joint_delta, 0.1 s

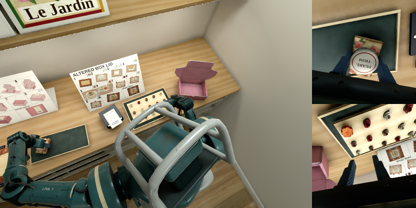R joints -13 9 6 138 18 -90 8, 377 -248 135, 58 11 -81, 1 99 14, 40. L joints 65 64 -94 56 96 -62 -39, 447 564 36, 0 0 -100, 48 88 0, 55. Torso joints 472. Base. Camera 59 90 1063, 32 -25 -91, -43 -90 9

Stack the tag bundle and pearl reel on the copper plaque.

L497497501495502502497521 B500500500
